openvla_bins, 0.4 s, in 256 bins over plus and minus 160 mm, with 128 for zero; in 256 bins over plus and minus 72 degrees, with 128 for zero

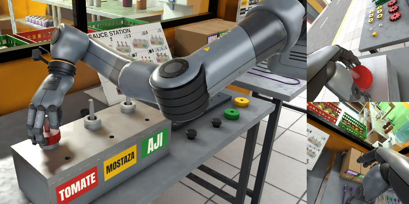R 345 -503 1258, -2 91 42, -49 -38 79, 96, tips 17 -13 122, 29 106 123, 6 107 125, -18 107 121. L -252 68 739, -4 91 42, 21 -40 89, 66, tips 17 -5 124, 27 -88 125, 6 -88 124, -13 -40 66. Base. Camera 543, 3 -90 -43

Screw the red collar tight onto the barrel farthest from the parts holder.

127 129 128 128 128 128 255 128 128 128 128 128 128 128 128 128 128 128 128 128 128 127 129 71 101 176 128 128 128 128 128 128 128 128 128 128 128 128 128 128 128
